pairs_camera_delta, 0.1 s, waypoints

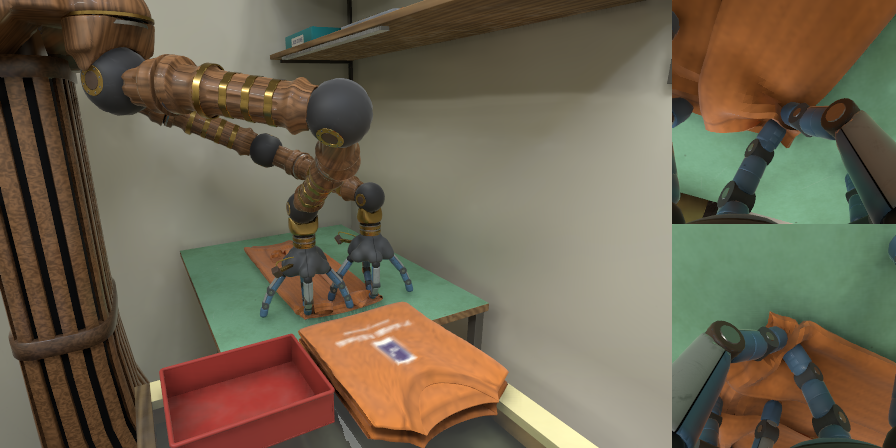R -78 228 1151, 2 96 28, -17 -27 95, 2, tips 0 -9 177, 116 0 176, 0 12 178, -116 0 176. L 102 198 1234, 4 96 29, -18 -27 94, 2, tips 0 9 178, 117 0 177, -1 -12 177, -116 0 176. Base. Camera 1377, -3 -96 -28

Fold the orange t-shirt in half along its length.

R: position x=+0 y=+1 z=+2 rotation rx=+0.1 ry=+0.7 rz=+0.2 grip=-2 thumb thumb_x=+0 thumb_y=+13 thumb_z=-8 index index_x=+0 index_y=+0 index_z=+0 middle middle_x=+0 middle_y=-20 middle_z=-13 ring ring_x=+0 ring_y=+0 ring_z=+0 | L: position x=+0 y=+0 z=+2 rotation rx=+0.1 ry=-0.1 rz=+0.1 grip=-2 thumb thumb_x=+0 thumb_y=-14 thumb_z=-9 index index_x=+0 index_y=+0 index_z=+0 middle middle_x=+1 middle_y=+20 middle_z=-13 ring ring_x=+1 ring_y=+0 ring_z=+0 | base forward=+0 left=+0 turn_left=+0.0
